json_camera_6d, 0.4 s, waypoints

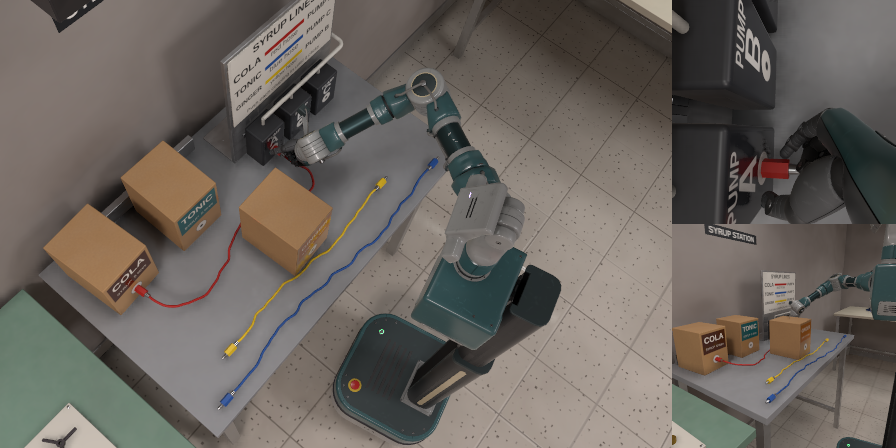R -163 -210 1835, -83 11 55, 54 -16 83, 25, tips 15 19 125, 15 74 125, 6 43 74, -10 40 67, -21 39 60. Base. Camera 1665, 9 -40 -91
{"arm": {"position": [-0.163, -0.210, 1.835], "rotation": [-0.177, -0.982, -0.072, 0.536, -0.158, 0.829], "gripper": 0.025, "thumb": [0.015, 0.019, 0.125], "index": [0.015, 0.074, 0.125], "middle": [0.006, 0.043, 0.074], "ring": [-0.010, 0.040, 0.067], "little": [-0.021, 0.039, 0.060]}, "base": [0.000, 0.000, 0.000]}

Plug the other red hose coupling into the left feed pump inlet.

{"arm": {"position": [-0.150, -0.216, 1.820], "rotation": [-0.168, -0.983, -0.073, 0.546, -0.155, 0.823], "gripper": 0.024, "thumb": [0.015, 0.019, 0.125], "index": [0.015, 0.074, 0.125], "middle": [0.006, 0.043, 0.074], "ring": [-0.011, 0.040, 0.066], "little": [-0.021, 0.040, 0.060]}, "base": [0.000, 0.000, 0.001]}
